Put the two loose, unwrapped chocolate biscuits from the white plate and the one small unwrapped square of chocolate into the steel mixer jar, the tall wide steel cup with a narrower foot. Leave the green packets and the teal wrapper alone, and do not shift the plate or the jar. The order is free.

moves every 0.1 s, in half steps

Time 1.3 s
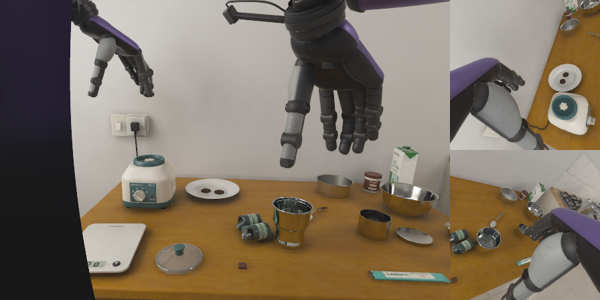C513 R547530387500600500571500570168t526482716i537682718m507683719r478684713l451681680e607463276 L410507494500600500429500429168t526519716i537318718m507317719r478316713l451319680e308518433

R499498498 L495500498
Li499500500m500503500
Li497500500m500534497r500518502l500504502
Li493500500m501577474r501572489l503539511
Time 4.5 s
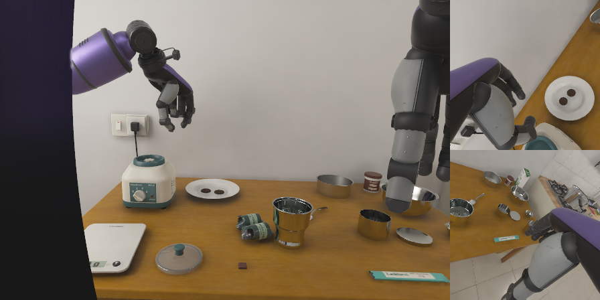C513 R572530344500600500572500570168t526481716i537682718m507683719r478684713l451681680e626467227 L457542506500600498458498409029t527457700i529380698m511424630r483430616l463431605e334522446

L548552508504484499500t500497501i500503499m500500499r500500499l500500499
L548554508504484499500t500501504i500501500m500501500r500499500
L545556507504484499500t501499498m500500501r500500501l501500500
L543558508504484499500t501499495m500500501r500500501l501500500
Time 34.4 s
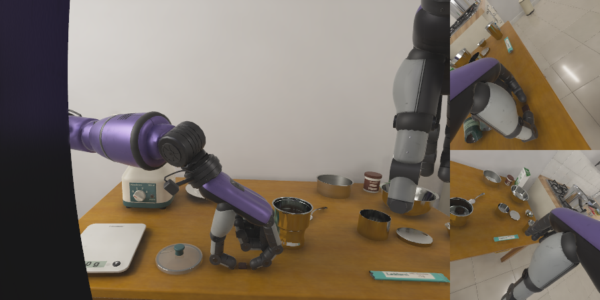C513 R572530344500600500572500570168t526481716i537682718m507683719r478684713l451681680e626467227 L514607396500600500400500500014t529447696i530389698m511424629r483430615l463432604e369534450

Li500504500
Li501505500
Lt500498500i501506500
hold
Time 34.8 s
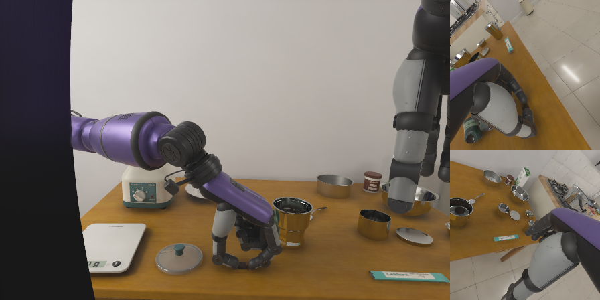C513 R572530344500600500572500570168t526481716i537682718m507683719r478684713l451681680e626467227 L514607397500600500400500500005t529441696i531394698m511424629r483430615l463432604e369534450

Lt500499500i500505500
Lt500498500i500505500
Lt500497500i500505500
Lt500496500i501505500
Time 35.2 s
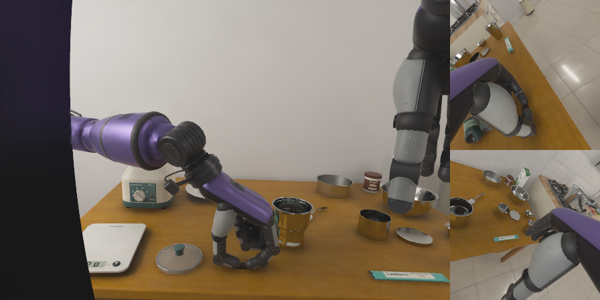C513 R572530344500600500571500570168t526481716i537682718m507683719r478684713l451681680e626467227 L514607397500600500400500500001t529439696i531400698m511424629r483430615l463432604e369534450

Lt500501500i500501500
Lt500499499i500502499m499499499r500500499l501500499
Lt500496498i500504497m500500495r500500495l501499495
L497504499t501494498i501505497m500501494
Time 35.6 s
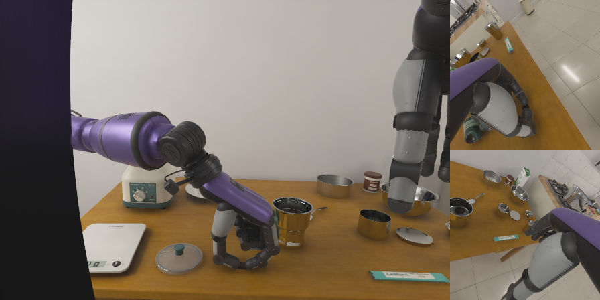C513 R572530344500600500571500570168t526481716i537682718m507683719r478684713l451681680e626467227 L514607397500600500400500500001t529439696i531400698m511424627r483430614l463431603e369534450

Lm500500494r500500495l501499496
L497504499t501494498i501506498m500500494r500500495l501499496
R497498499 Lm500500494r500499495l501499496
Lm500500495r500499495l501499496
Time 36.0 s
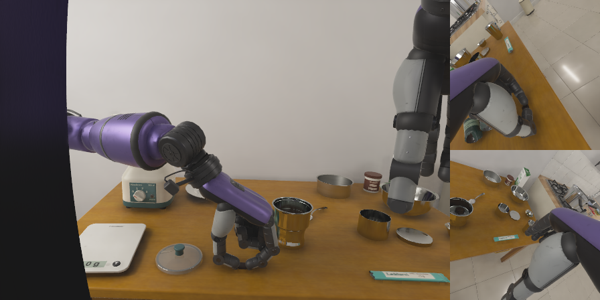C513 R572530344500600500572500570168t526481716i537682718m507683719r478684713l451681680e626467227 L514607397500600500400500500001t529439695i531400698m511424619r483429607l463430596e369534450

Lm500500495r499499495l500499496
Lm500500495r499499495l500499496
Lm500499495r499499495l500499496
hold
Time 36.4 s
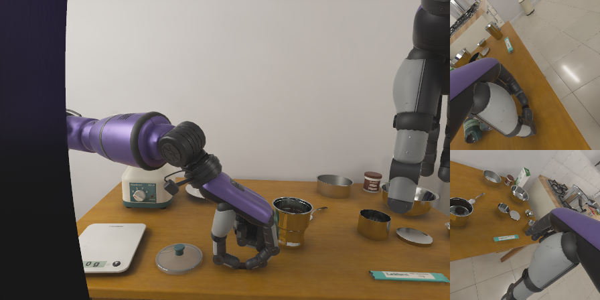C513 R572530344500600500572500570168t526481716i537682718m507683719r478684713l451681680e626467227 L514607397500600500400500500001t529439696i531400698m511424613r483429602l462428592e369534450

Lm500498498r500498498l500499498
hold
Lm500498499r499497499l500499499
hold
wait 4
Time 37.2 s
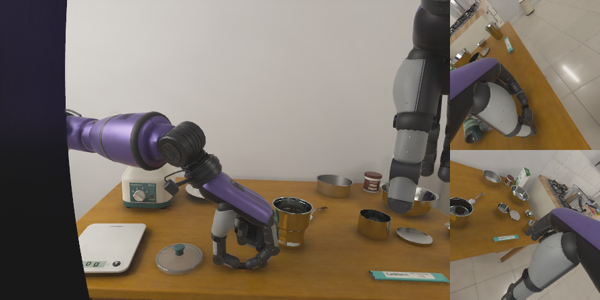C513 R572530344500600500572500570168t526481716i537682718m507683719r478684713l451681680e626467227 L514607397500600500400500500002t529439696i531400698m511421610r482426599l461427589e369534450

hold
hold
hold
L497496499
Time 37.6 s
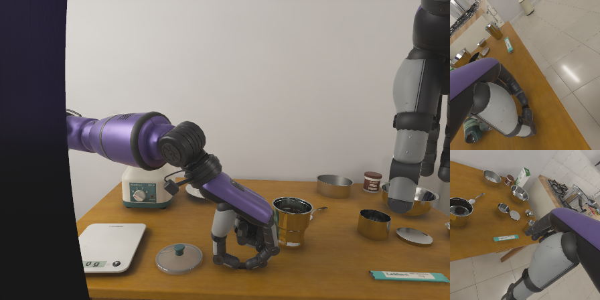C513 R572530344500600500572500570168t526481716i537682718m507683719r478684713l451681680e626467227 L514607397500600500400500500002t529439696i531400698m511421610r482426599l461427589e369534450

L497486499
L499470498
L502458499
L502448499
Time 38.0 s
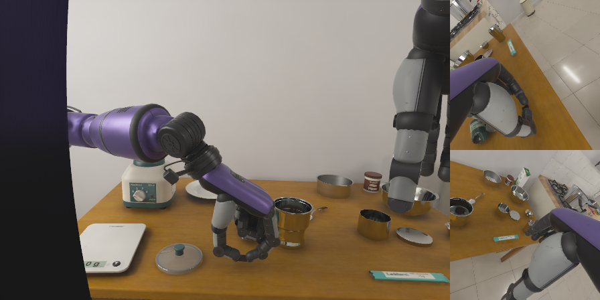C513 R572530344500600500572500570168t526481716i537682718m507683719r478684713l451681680e626467227 L514601397500600500400500500002t529439696i531400698m511421610r482426599l461427589e369532451

L503440501501500502500
L506428506
L512420509
L522412515e542458517
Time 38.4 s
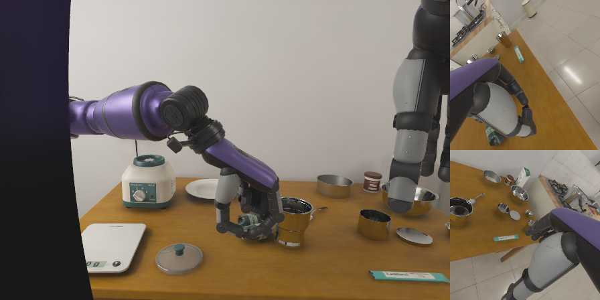C513 R572530344500600500572500570168t526481716i537682718m507683719r478684713l451681680e626467227 L516585399500600500400500499002t529439696i531400698m511421610r482426599l461427589e372526453

L531412523
L545418537
L557434548
L570462558
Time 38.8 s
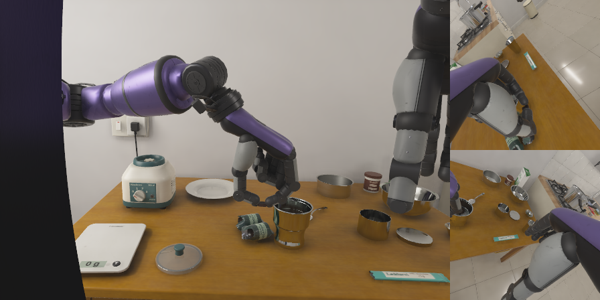C513 R572530344500600500572500570168t526481716i537682718m507683719r478684713l451681680e626467227 L527569408499600500400499500002t529439696i531400698m511421610r482426599l461427589e382517456

L575486562
L573508561e557504494
L567520557
L555526548
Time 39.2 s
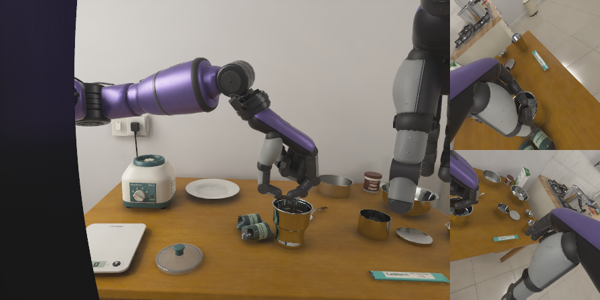C513 R572530344500600500572500570168t526481716i537682718m507683719r478684713l451681680e626467227 L543572421496600498400496501002t529439696i531400698m511421610r482426599l461427589e394516456

L543524538
L528520526
L518514515
L507506508
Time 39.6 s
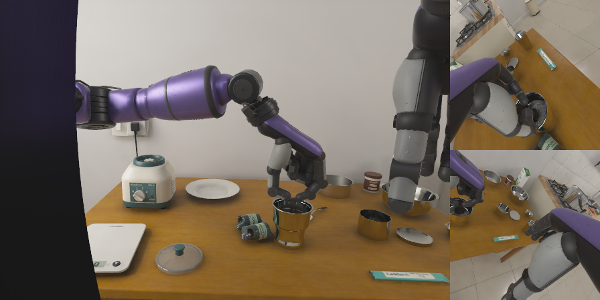C513 R572530344500600500572500570168t526481716i537682718m507683719r478684713l451681680e626467227 L549576427498600499400498500002t529439696i531400698m511421610r482426599l461427589e399518454

L501502502
hold
L497500497
hold
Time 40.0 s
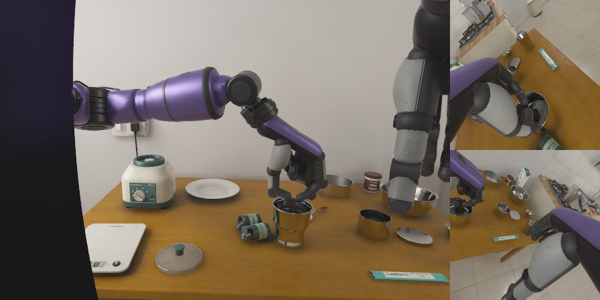C513 R572530344500600500571500570168t526481716i537682718m507683719r478684713l451681680e626467227 L549576427499600500400499500002t529439696i531400698m511421610r482426599l461427589e398519454

hold
hold
hold
hold
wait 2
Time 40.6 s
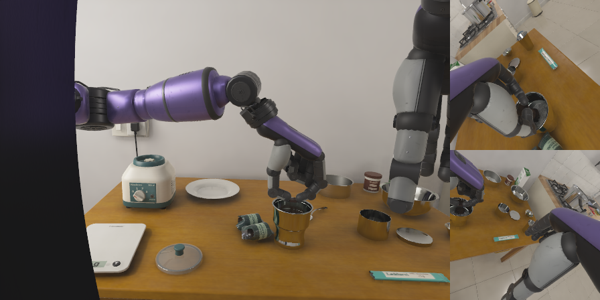C513 R572530344500600500572500570168t526481716i537682718m507683719r478684713l451681680e626467227 L549576427499600500400499500002t529439696i531400698m511421610r482426599l461427589e398519454

L499508498
L497518499
L497518499
L497512499501500497500t501495499i501505498r500499499
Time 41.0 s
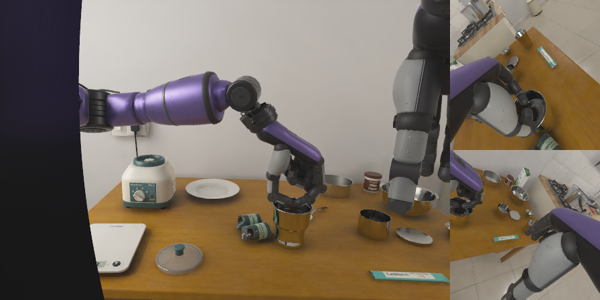C513 R572530344500600500571500570168t526481716i537682718m507683719r478684713l451681680e626467227 L549579427499600500400500500002t529439696i531400698m511421610r482426599l461427589e398521454

Lt500498499i500502499
Lt500501500i500499500r500501500l500500501
Lt500503500i500498500r500501500l500500501
Lt500504500i500496500l501500500
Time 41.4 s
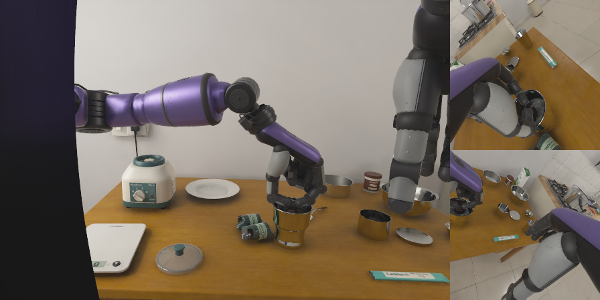C513 R572530344500600500572500570168t526481716i537682718m507683719r478684713l451681680e626467227 L549580427500600501400500500004t529441696i531399698m511421610r482426599l461427590e397521454

Lt500504500i499493500m500502506r500501503l501501503
Lt500502500m500503512r500503511l502504508
L499498498m500503513l501502505
Lm499500511r500501505l501502508
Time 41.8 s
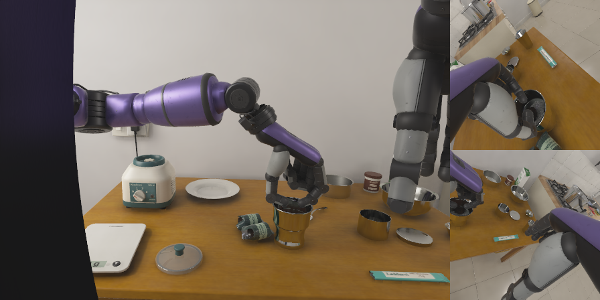C513 R572530344500600500572500570168t526481716i537682718m507683719r478684713l451681680e626467227 L549580427500600500400500500009t529444696i530392698m511425623r483429609l462430596e397521454

Lm500500504r500500504l501502507
Lm500500504r500500504
L497492499m500500504l501500503
L497478499r500500504l501500502
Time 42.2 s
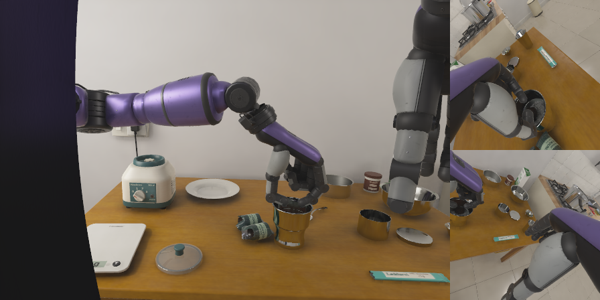C513 R572530344500600500572500570168t526481716i537682718m507683719r478684713l451681680e626467227 L549580427500600501400500500009t529444696i530392699m511425628r483429613l462432603e397521454

L494458500t500507500i499493499
L486436503t499513503i497485506e511470507
L474422509t498515513i496478521
L458416519499500503500t497522521i497480520
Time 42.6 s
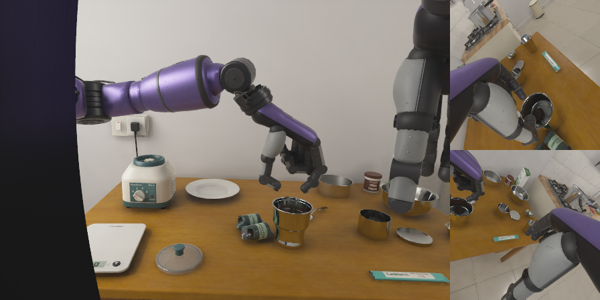C513 R572530344500600500571500570168t526481716i537682718m507683719r478684713l451681680e626467227 L545565429501600501400501499034t528458705i526371715m511424629r483429615l463432605e395515456

L443420525t497521517
L432430529t499511508
L424440531t500501501
L421452535t500498499
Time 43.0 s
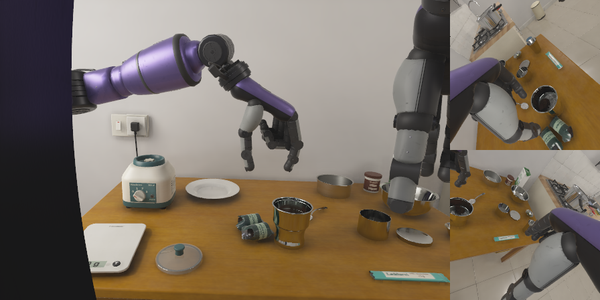C513 R572530344500600500571500570168t526481716i537682718m507683719r478684713l451681680e626467227 L530550435502600501400502499051t526472718i526365720m511424629r483429615l463432605e381508458

L425464535t500499499e448480504
L434476530
L449482523
L463488515
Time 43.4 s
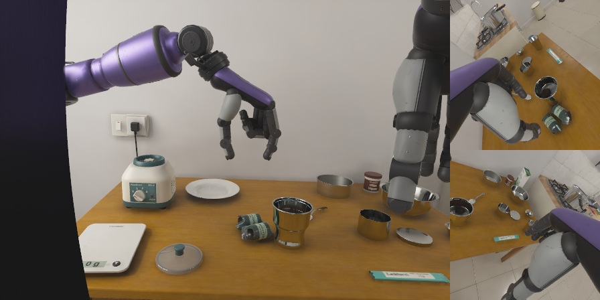C513 R572530344500600500571500570168t526481716i537682718m507683719r478684713l451681680e626467227 L517545441502600501400502500051t526472718i526365720m511424629r483429615l463432605e366504459

L478494510
hold
L496498501
hold
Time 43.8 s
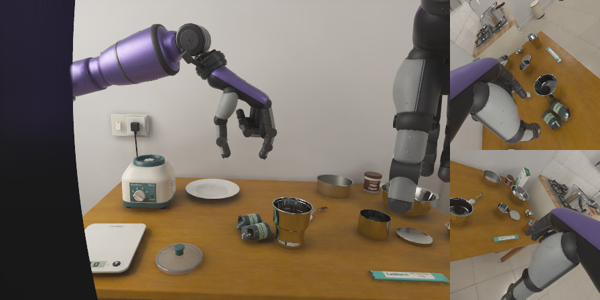C513 R572530344500600500572500570168t526481716i537682718m507683719r478684713l451681680e626467227 L515545442500600500400500500051t526471718i526365720m511424629r483429615l463432605e364503458

hold
L499498496
hold
hold
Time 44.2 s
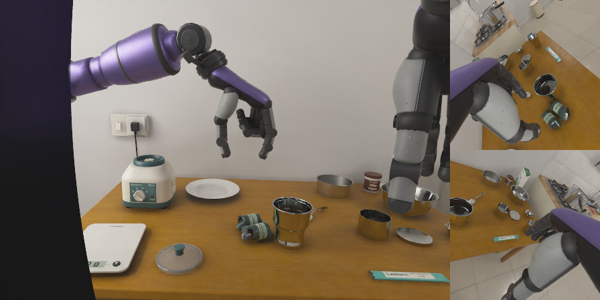C513 R572530344500600500572500570168t526481716i537682718m507683719r478684713l451681680e626467227 L515545442500600500400500500051t526471718i526365720m511424629r483429615l463432605e365503458

hold
hold
hold
hold
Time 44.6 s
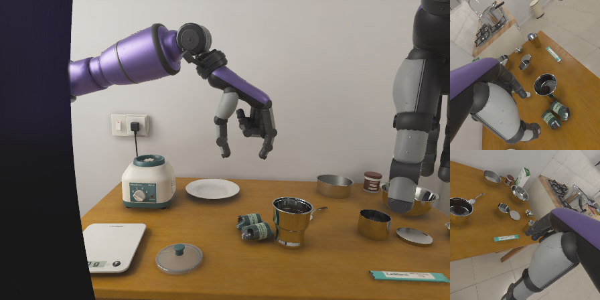C513 R572530344500600500572500570168t526481716i537682718m507683719r478684713l451681680e626467227 L515545442500600500400500500051t526471718i526365720m511424629r483429615l463432605e365503458

L497498499
hold
hold
hold
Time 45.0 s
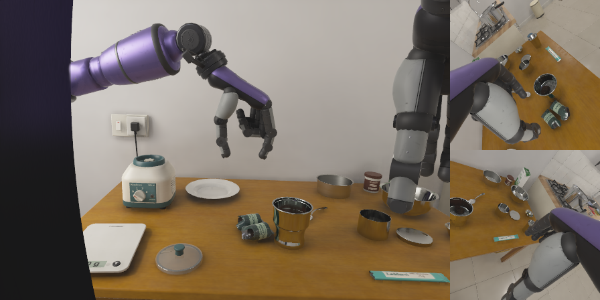C513 R572530344500600500571500570168t526481716i537682718m507683719r478684713l451681680e626467227 L515545442500600500400500500051t526471718i526365720m511424629r483429615l463432605e365503458

done
